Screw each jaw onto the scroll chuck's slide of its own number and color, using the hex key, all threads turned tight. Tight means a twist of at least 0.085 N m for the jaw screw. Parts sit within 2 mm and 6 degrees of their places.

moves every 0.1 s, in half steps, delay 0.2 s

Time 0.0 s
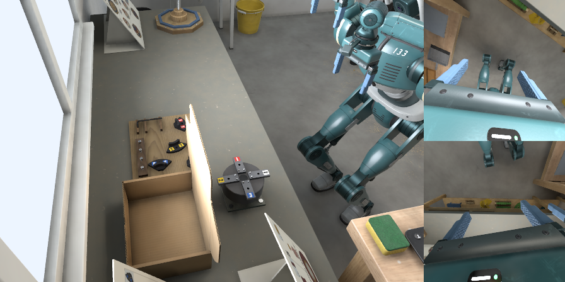C545 R597633534499600500545500411110e608600605 L607655473500600500455500589110e672613435

hold
R500494500 L500494500
R500480500e500482500 L500480500e500482500
R500464500e500464500 L500464500e500464500
R500454500e500456500 L500454500e500456500
R500452500e501458498 L500452500e499456502
R500456500e501458498 L500454500e499458502
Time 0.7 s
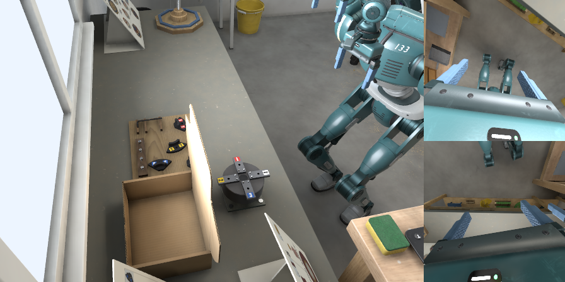C545 R597627534499600499545500411110e608596605 L607649473500600500455500589110e672609436

R500464500e499460502 L500464500e500460500
R500478500e498466504 L500478500e500468496
hold
R500500500
hold
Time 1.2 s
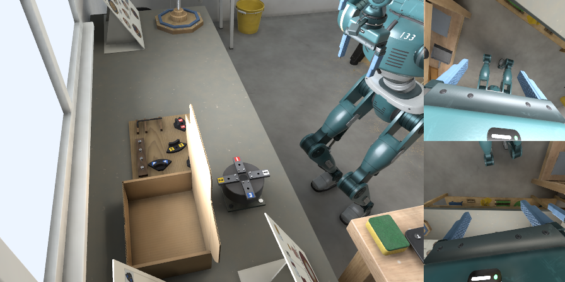C545 R597618534499600500545500411110e608585605 L607640473500600500455500589110e672598436

hold
hold
B502500501
B508501504
B518503510
B528505515
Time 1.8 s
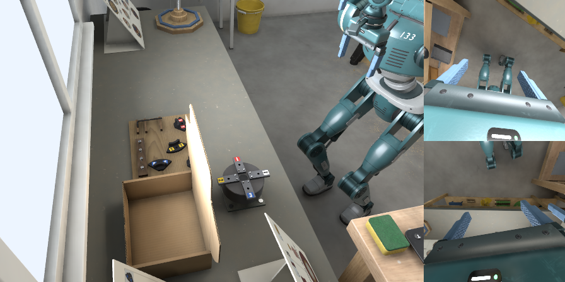C545 R597618534499600500545500411110e607585605 L607640473500600500455500589110e672598435

B538506520
B546508524
B552509528
B557510531
B562511533
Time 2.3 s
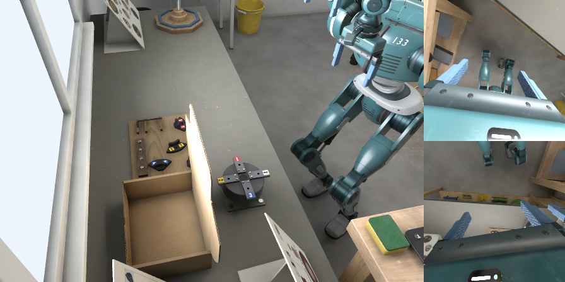C545 R584618518499600499551500414110e590585590 L598640458500600500449500586110e665598424

B566512535
B565512535
B566512536
B564511535
B560511532
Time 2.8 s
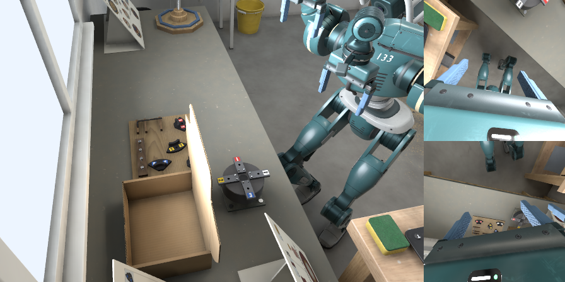C545 R563618487499600500560500420110e558585555 L584640429500600500440500580110e653598401

B555510530
B548508526
B541507523
B533506518
B524504513
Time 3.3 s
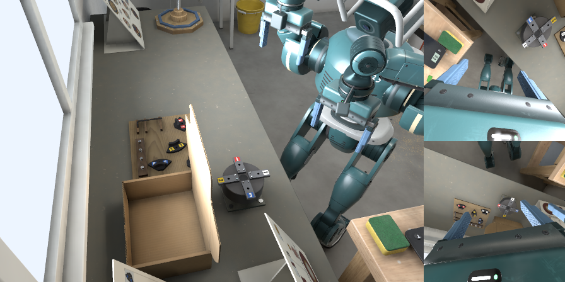C545 R543618448499600500571500429110e532585519 L572640394500600500430499571110e645598378

B514502507
hold
hold
hold
hold
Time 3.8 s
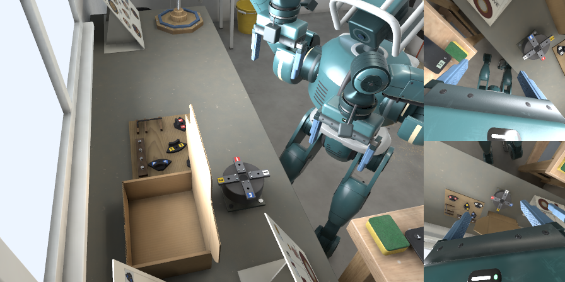C545 R538618435500600500573500432110e524585506 L569640382500600500427500568110e643598369

hold
hold
R493508505500506500460 L516500488
R482518513500514500460 L528500474
R469530524500528500460e471522528 L533500468
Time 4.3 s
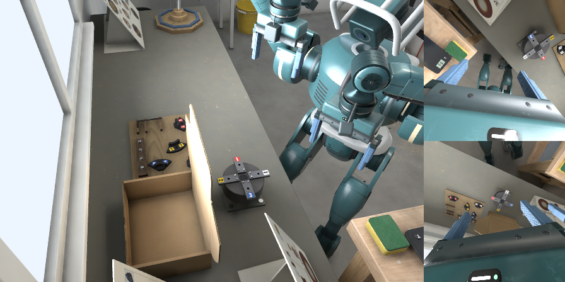C545 R539618436499600499573500432110e524585506 L570640383500600500427500568110e643598369

R457540534500538500460e464530537 L531500471
R448550538500544500460e459540542 L518500483
R444552540500546500460e460546544
R444552540500548500460e466544545
R446552541500548500461e466550543
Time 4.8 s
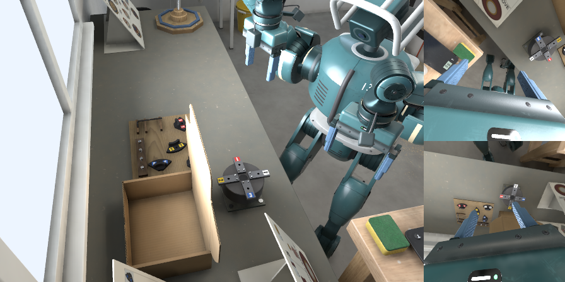C545 R529627443499600499551500414072e516592515 L577640376499600500427499568110e651601366

R446554541500548500500
R443554542500548500500e470556543
R443554542502548501500e472560539
R444554540502548501500e481556540
R444554540500548500500e484558539
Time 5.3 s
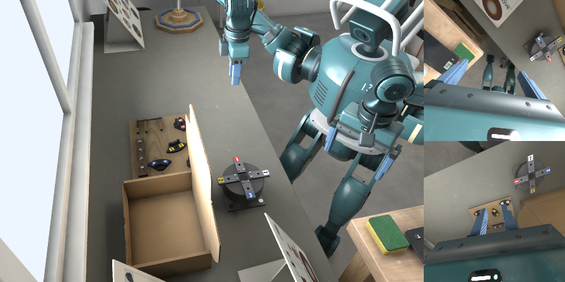C545 R514642454500600499508499400027e507606527 L577640376500600500427500568110e651601367

R444552540500546500500e485562540
R443554542500548500500
R443554542500548500500
R446552541502546501500
R444554540502548501500
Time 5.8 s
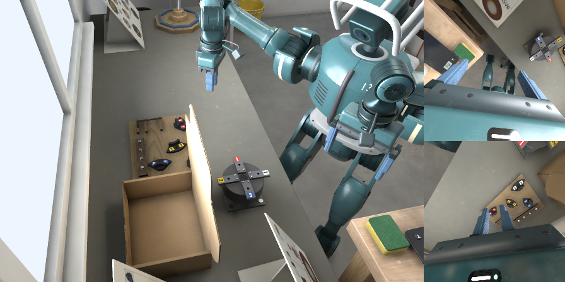C545 R498657465500600499462499407024e503623538 L577640376500600500427500568110e651601367

R444552540500548500500
R443554542500548500500
R446554541502548501500
R445556539502546501500
R448562538500544500500
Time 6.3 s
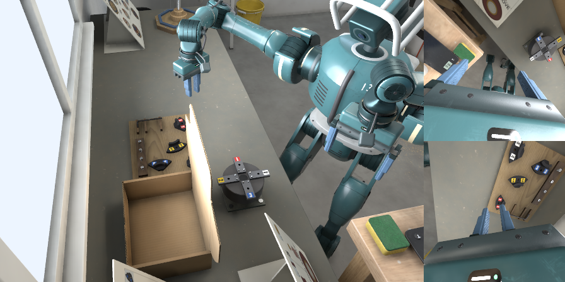C545 R484671476500600499428500430024e504637547 L577640376500600500427500568110e651601367

R454572534500540500500
R466584525502528501500
R479586514501518503500
R492568507
R499542502
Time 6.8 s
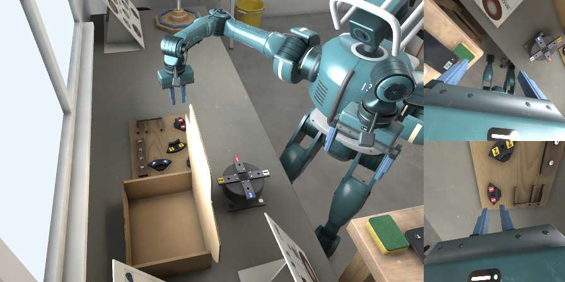C545 R470691487501600500406501466024e506646551 L577640376500600500427500568110e651601367

R500520500
hold
hold
hold
R501510494
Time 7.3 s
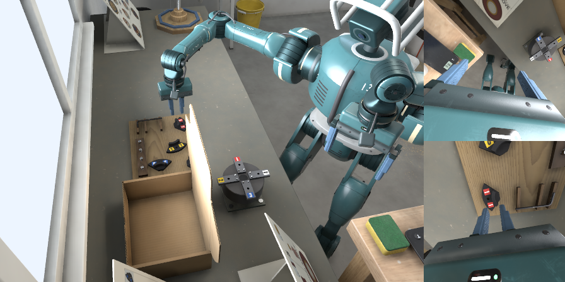C545 R468702487500600500405500470024e506649552 L577640376500600500427500568110e651601367

R500522487
R501534485
R500538487
R500536491
R500528496
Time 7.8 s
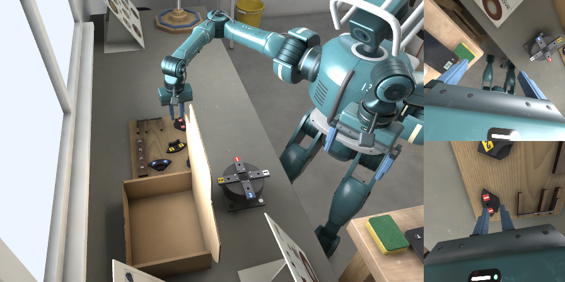C545 R469708485500600500405500470024e505647551 L577640376500600500427500568110e651601367

R500516500
R501504503498500499476
hold
R500498500500500500500
hold
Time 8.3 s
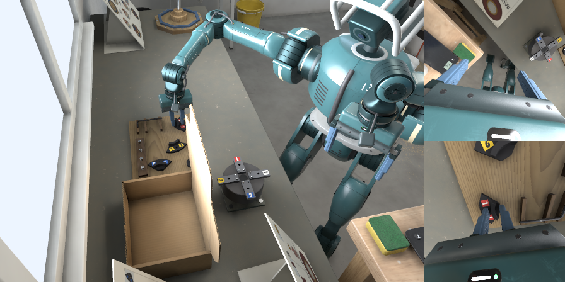C545 R469713484500600500405500470023e505647550 L577640376500600500427500568110e651601367

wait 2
R501498498
R501484498e499506502
R501466498e500506504
R505446496500492500500
R510430490500480500500
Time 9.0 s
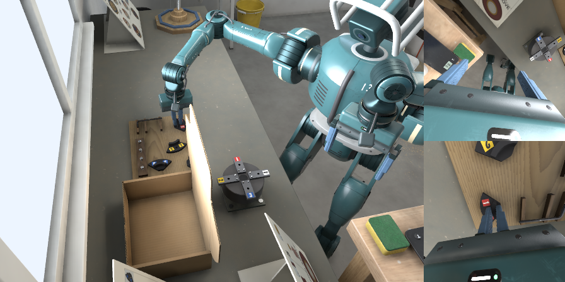C545 R469711484500600500405500470010e505648550 L577640376500600500427500568110e651601367

R519418481500470500500
R525416475500462500500
R536424467501458498500
R546436457501456498500
R555460444500456500500
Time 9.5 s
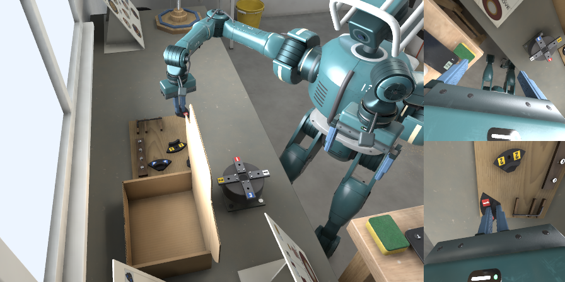C545 R473692480499600500413499450010e504645549 L577640376500600500427500568110e651601367

R561480437500458500500
R564492432500460500500e477478454
R563498430498460499500e478476445
R564502428499460497500e480468437
R561498426500460500500
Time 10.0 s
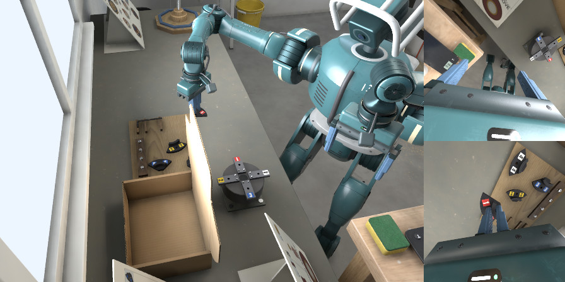C545 R486682467499600500437500422010e499637538 L577640376500600500427500568110e651601367

R559498425500460500500
R557500424498460499500
R556500421498460499500
R553498419498460499500e498472410
R551498418500460500500e504474409
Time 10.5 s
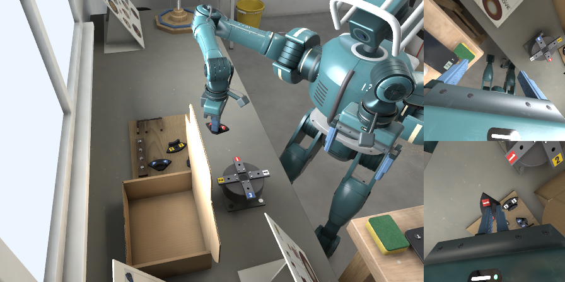C545 R505682444500600501476500403010e494629518 L577640376500600500427500568110e651601367

R551500418500462500500e508480409
R544506426498466499500
R538512439498470499500
R523520462498480499500
R510524482
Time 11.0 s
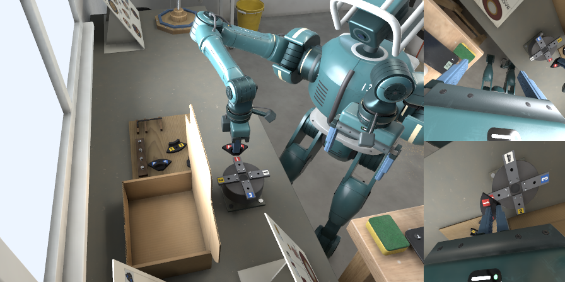C545 R519683422500600500512500401010e495624493 L577640376500600500427500568110e651601367

R501516494500498500500
hold
hold
hold
hold
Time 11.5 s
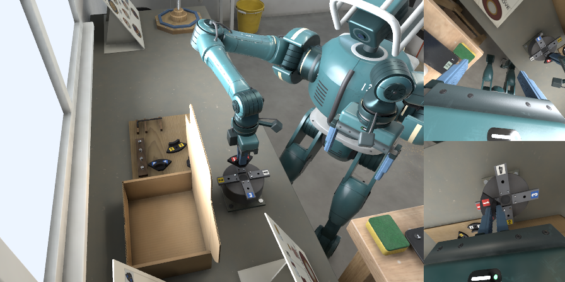C545 R522687417500600500522500402010e496625487 L577640376500600500427500568110e651601367

hold
R500502500
R500506500500498500500
R500508500
R500508500500498500500
R500510500500498500500
R500510500500496500500
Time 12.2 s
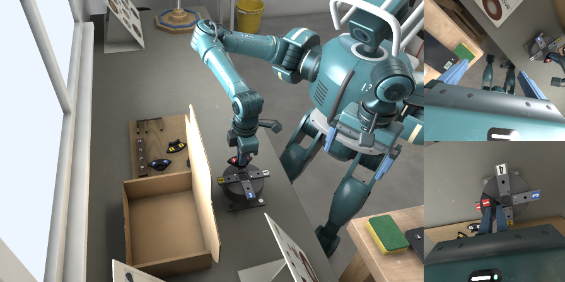C545 R522689417500600500523500403010e496626487 L577640376500600500427500568110e651601367

R500510500
R500510500
R500508500
R500508500
R500510500
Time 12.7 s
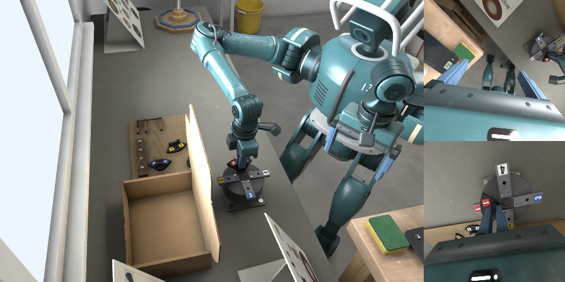C545 R522692416500600500525500403010e495627486 L577640376500600500427500568110e651601367

R500510500
R498508499
hold
hold
R498500499
L500500500
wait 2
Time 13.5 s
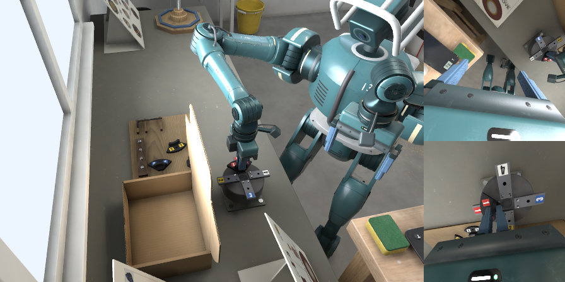C545 R522693416500600500525500403010e495628486 L577640376500600500427500568110e651601367

R500500500
hold
hold
hold
R500500500500500500514
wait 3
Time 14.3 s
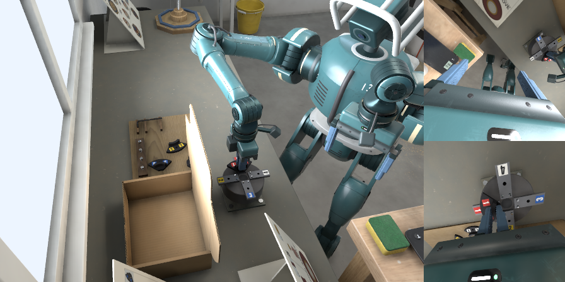C545 R522693416500600500525500403011e495628486 L577640376500600500427500568110e651601367

hold
R500492500
R500480500
R496462516500498500500
R488444539500496500500
R480458566500494500500
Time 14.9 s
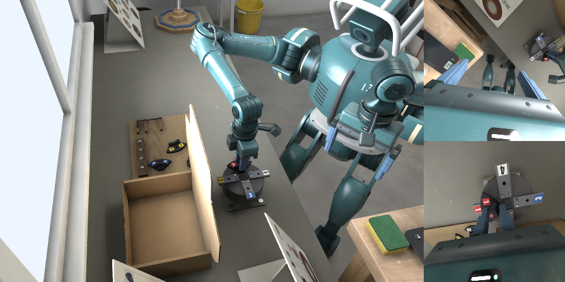C545 R522691416500600500525500403024e495628486 L577640376500600500427500568110e651601367

R471492591500490500500
R463514603500488500500e490524611
R454522602500488500500e498530617
R441524593500488500500e506536610
R428524579502486501500
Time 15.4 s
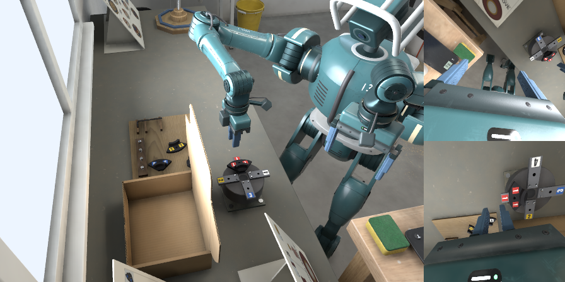C545 R516685436500600499532499405024e493628508 L577640376500600500427500568110e651601367

R412524562503486499500
R400524542503488499500
R392524523500488500500
R388522510499488502500
R391526500501488503500
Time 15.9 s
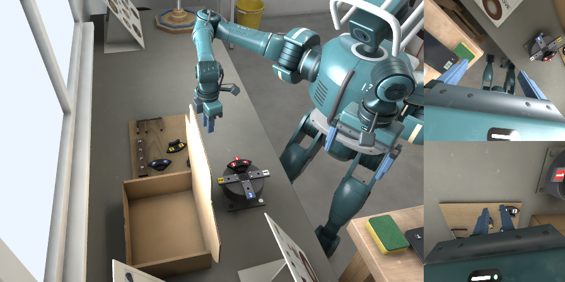C545 R494691455501600500543500410024e495638531 L577640376500600500427500568110e651601367

R401532494502490501500e489500469
R427534492500494500500e491496470
R458534493499496502500
R482524495
hold
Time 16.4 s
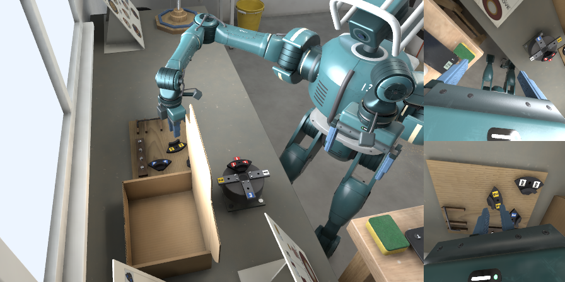C545 R468699456501600500552500414024e494640527 L577640376500600500427500568110e651601367

hold
hold
hold
R504510505
R510522507
R511534508
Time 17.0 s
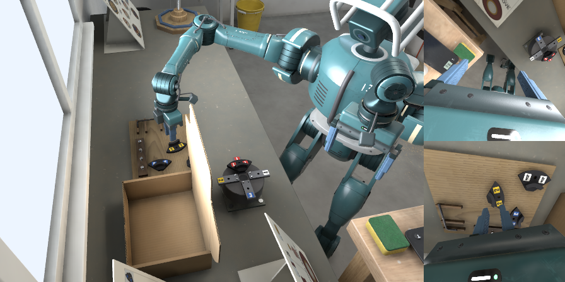C545 R465702456500600500552500415024e493640526 L577640376500600500427500568110e651601367

R510540507
R506536506
R501528503
R500514500
R500504500500500500476
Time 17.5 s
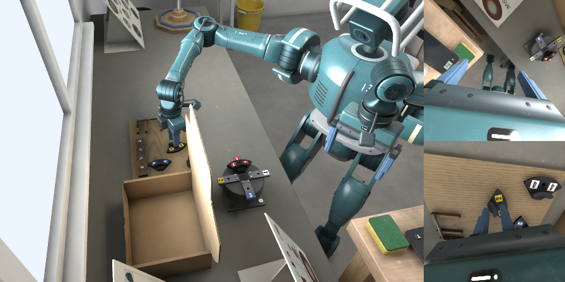C545 R468711458500600500552500415024e494643528 L577640376500600500427500568110e651601367

R500500500
hold
hold
hold
hold
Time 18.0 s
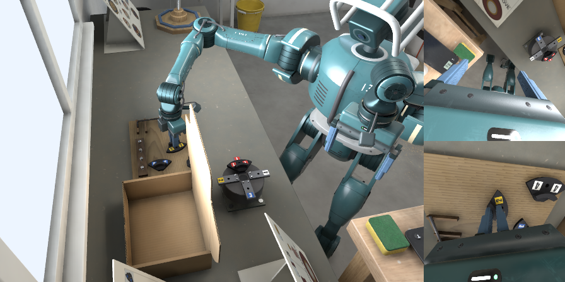C545 R468713458500600500552500415010e494644527 L577640376500600500427500568110e651601367

R500498500
R500484500
R500466500500502500500
R507446499500512500500
R517430498500526500500
R526424498500538500500
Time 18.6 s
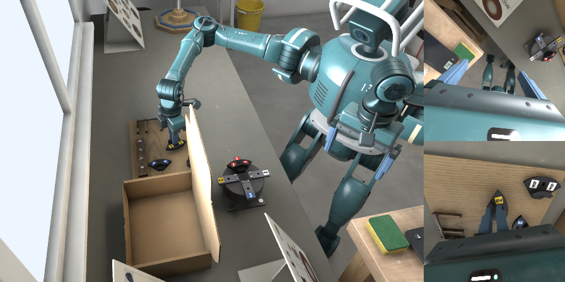C545 R468708458500600500551500414010e494643528 L577640376500600500427500568110e651601367

R532422499500548500500
R540428501501552498500
R550436500501552498500e506474506
R565450497500552500500e506478506
R576464493502550501500
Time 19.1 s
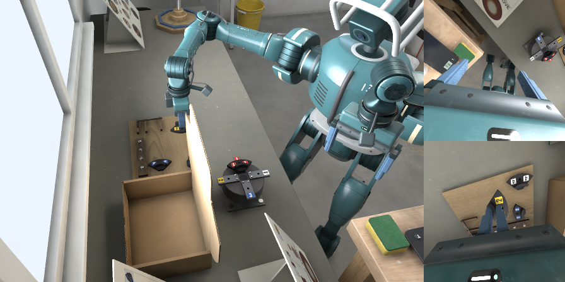C545 R477688458500600500512500401010e495639531 L577640376500600500427500568110e651601367

R584480488500550500500
R586492480500550500500
R584496470500550500500
R578498460501550498500
R566500449501552498500e492466443
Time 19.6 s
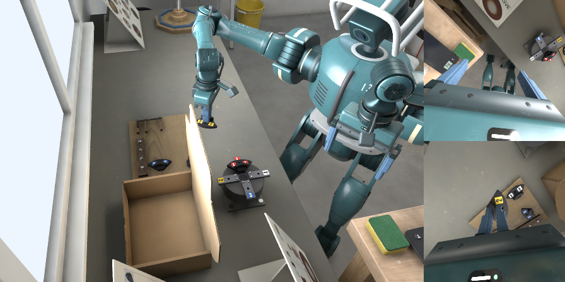C545 R498681454499600500465500406010e496634530 L577640376500600500427500568110e651601367

R554500438498552499500
R543498425498552499500
R533500418500552500500
R521500411500548500500
R513498409500546500500
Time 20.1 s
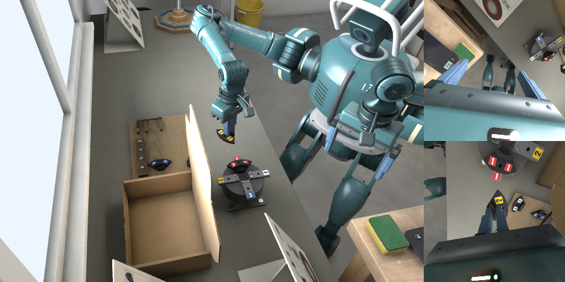C545 R514681438500600500425500434010e494626513 L577640376500600500427500568110e651601367

R506500408499544502500e516482411
R502504408497542501500e521486416
R500516425497534501500e517498430
R499528447500522500500e510508451
R496534473500512500500e504512472
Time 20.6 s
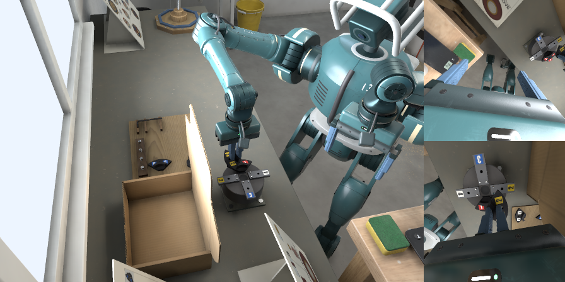C545 R517682413500600500404500471010e497621487 L577640376500600500427500568110e651601367

R499532490
R498518499
hold
hold
hold
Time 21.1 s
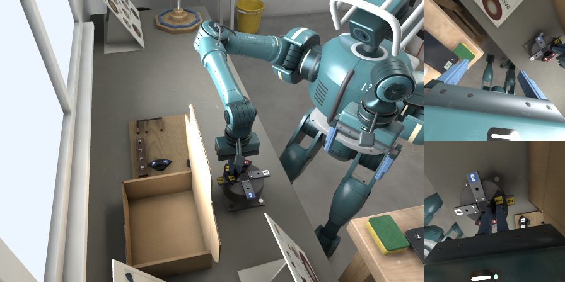C545 R517689408500600500402500478010e499624480 L577640376500600500427500568110e651601367

R500500500
R500504500
R500508500
R500510500
R499510502
R499508502
R500508500
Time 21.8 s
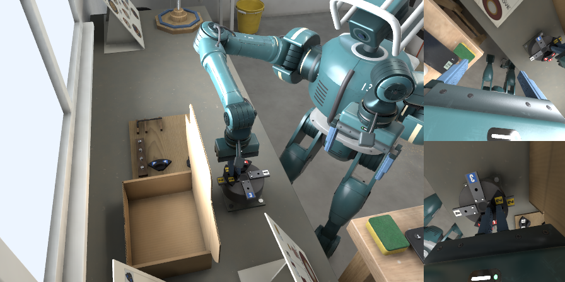C545 R517691408500600500402500478010e498624480 L577640376500600500427500568110e651601367

R500510500
R500510500
R500510500
R500506500
hold
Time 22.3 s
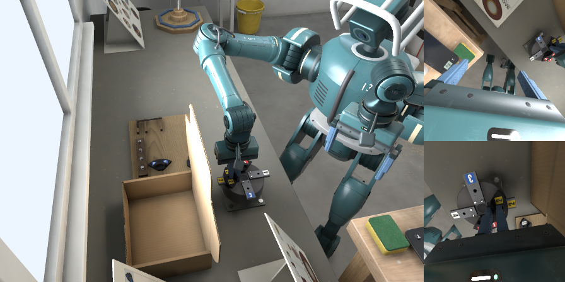C545 R517693408500600500402500478010e498626479 L577640376500600500427500568110e651601367

R499506502500500500500
hold
hold
R500500500500500500500
hold
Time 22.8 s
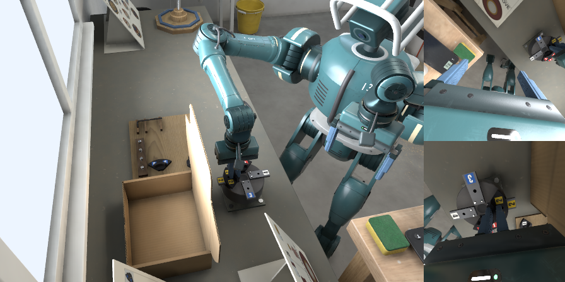C545 R517693408500600499402500478010e498626480 L577640376500600500427500568110e651601367

hold
hold
R500500500500500500514
hold
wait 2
R500496500
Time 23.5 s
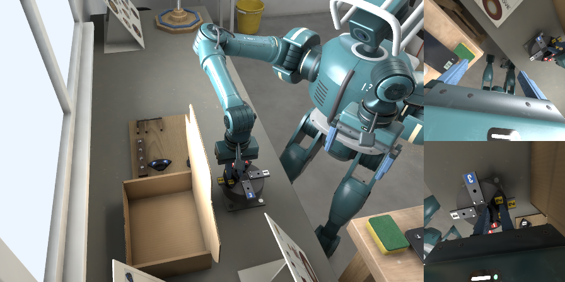C545 R517693408500600499402500478024e498626480 L577640376500600500427500568110e651601367

R500484500
R497466510500502500500
R492446532496510498500
R487444559490518497500
R481462581487526495500
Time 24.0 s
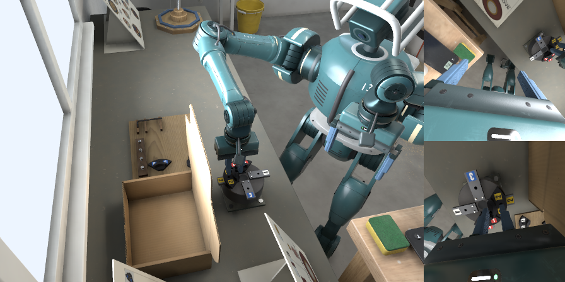C545 R516688409500600499402500479024e498624481 L577640376500600500427500568110e651601367

R476482591485532494500
R471490591485536494500
R466492588484538491500e504528627
R459490580483542489500
R448490567484546487500
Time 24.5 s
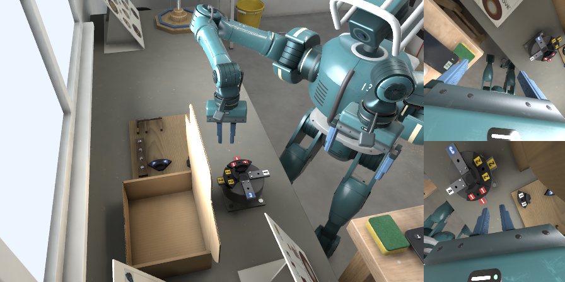C545 R511680429502599486400503504024e494625511 L577640376500600500427500568110e651601367

R436494552488546484500
R425500537492548482500
R419508524497548480500
R415516515501546478500
R413522505505544478500
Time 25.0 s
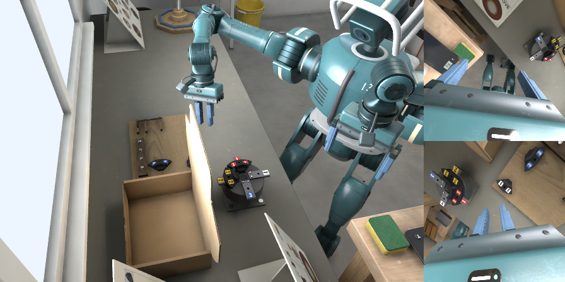C545 R495678446506595471412519544024e498636537 L577640376500600500427500568110e651601367

R413528496510546481500
R418534488516544483500e483480448
R428538477522544489500
R440542463529544497500
R458550452531542505500
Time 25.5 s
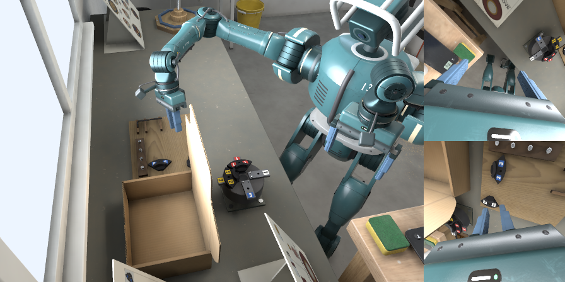C545 R472685447513595473444529578024e496636531 L577640376500600500427500568110e651601367

R477554446532536513500
R490550451526528514500
R497542467517516511500
R501530485508506507500
R500514496
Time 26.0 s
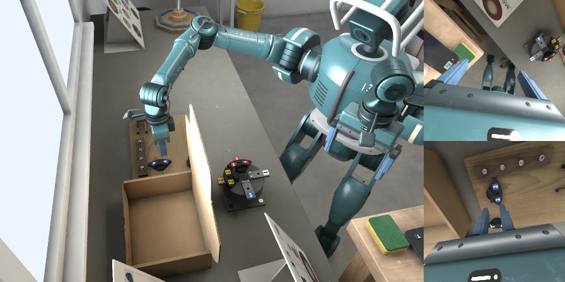C545 R461699435502600498477503597024e492632505 L577640376500600500427500568110e651601367

R501504498500500500500
hold
hold
R493510501
R485522499
R483534498
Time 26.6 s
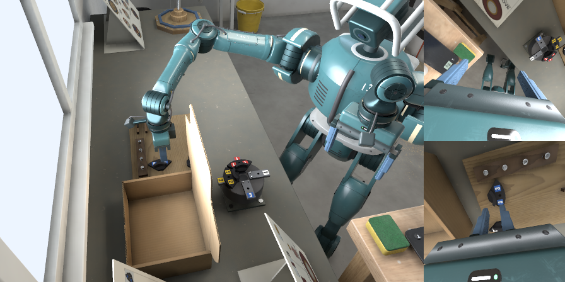C545 R461702434500600500479500598024e492633501 L577640376500600500427500568110e651601367

R485538499
R490536501
R496528500
R500514500
R500504500500502500476
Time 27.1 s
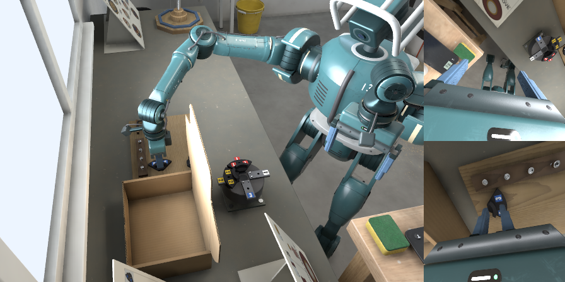C545 R458711433500600500478500598024e491637499 L577640376500600500427500568110e651601367

R500500500
hold
hold
hold
hold
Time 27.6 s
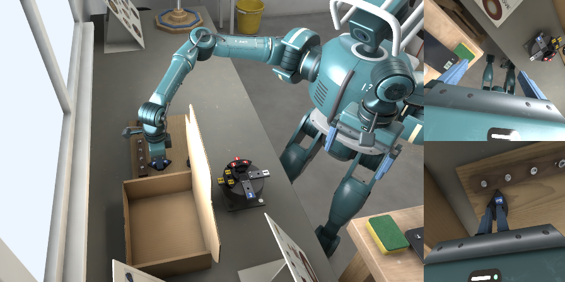C545 R458713433500600500479500598010e491638498 L577640376500600500427500568110e651601367

R500498500
R500484500
R499468502500498500500
R501448507498486499500
R501434514496472498500e505470525
R502426522496460500500
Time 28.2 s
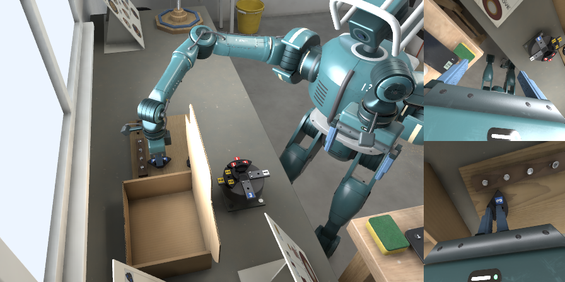C545 R458708434500600500477500597010e491637499 L577640376500600500427500568110e651601367

R504426527496450500500
R505428532495446497500
R505430537492446498500
R509436541491446500500
R516442545490448501500
